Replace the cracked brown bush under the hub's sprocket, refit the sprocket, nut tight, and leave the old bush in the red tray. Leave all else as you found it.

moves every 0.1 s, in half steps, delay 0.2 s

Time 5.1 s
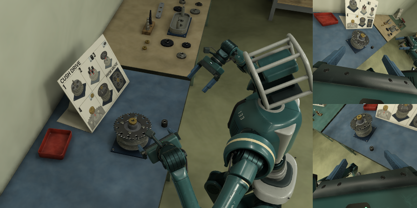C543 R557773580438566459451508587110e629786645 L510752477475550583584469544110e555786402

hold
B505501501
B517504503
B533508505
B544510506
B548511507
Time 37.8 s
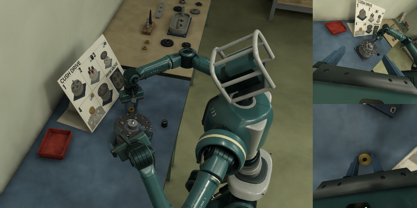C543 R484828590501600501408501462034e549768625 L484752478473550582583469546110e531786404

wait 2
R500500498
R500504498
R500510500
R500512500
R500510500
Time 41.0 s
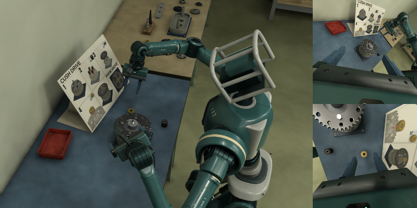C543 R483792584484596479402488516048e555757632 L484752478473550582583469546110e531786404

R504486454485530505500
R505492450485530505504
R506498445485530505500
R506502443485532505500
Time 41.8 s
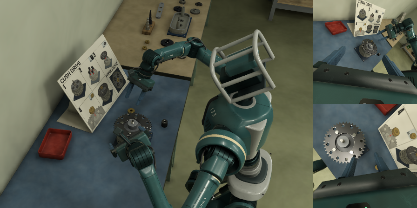C543 R486788562464588470422489562052e556757632 L484752478473550582583469546110e531786404

R506504443485532505500
R506506443485530505500
R506504445485530505500
R508504451487528505500
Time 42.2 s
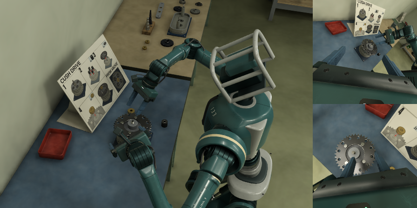C543 R487789550453583470440494579056e553757629 L484752478473550582583469546110e532786404

R506502464489520505500
R502502479492512502500
R500500492
R500500498
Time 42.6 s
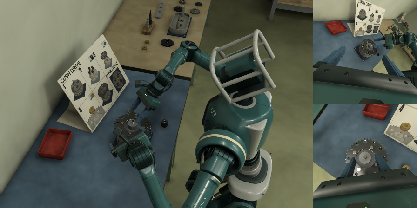C543 R488790540445579472455500589056e549758624 L484752478473550582583469546110e532786404

hold
hold
R496510499
R491522496
R489532496502498502500
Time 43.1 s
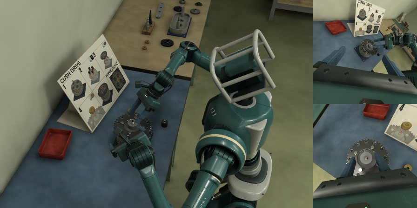C543 R488790540445579472456501590056e548758624 L484752478473550582583469546110e531786404

R493536497
R496532499
R498524498
R500514500
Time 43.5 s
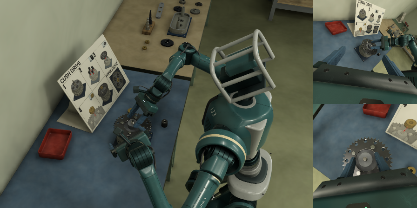C543 R486797539445579473455499589056e547761623 L484752478473550582583469546110e531786404

hold
hold
R500500500500500500460
R500500500500500500460
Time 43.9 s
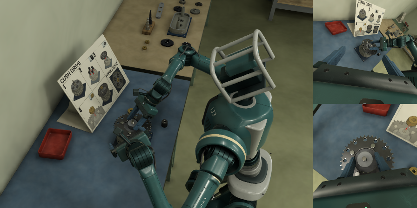C543 R486800539445579473455499589056e547763623 L484752478473550582583469546110e531786404

R500500500500500500460
R500500500500500500460
R500500500500500500490
R500500500500500500490
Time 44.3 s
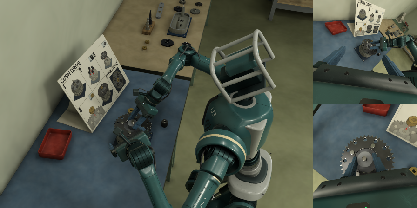C543 R486800539445579473455499589043e547763623 L484752478473550582583469546110e531786404

R500500500500500500490
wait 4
R500490500
R500482500
R500470500
R500462500e502472502
R502446500e502470502
R502436502e502470500
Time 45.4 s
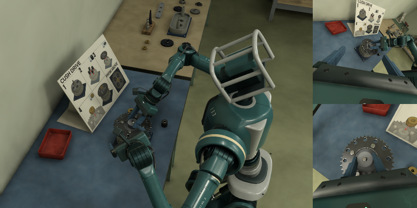C543 R486798539445579473455500589043e547762622 L484752478473550582583469546110e531786404

R502432502e502468498
R504440507e504470499 L502502502500500500496
R508450535e521480522 L501508512496502501500
R513466567e544492550 L501516524492504502488
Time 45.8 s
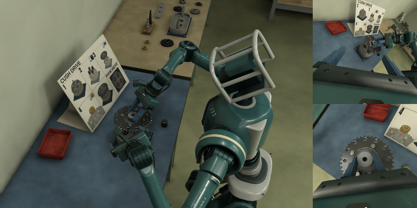C543 R486786539445579473455500589043e547755622 L484752478473550582583469546110e531786404

R518480590e556504559 L503532549487506505500
R519492594e562512560 L502544567483508506486
R516496582e558512551 L504544565482510504500e507424478
R514496564e549510538 L505538552486508503500e498444490
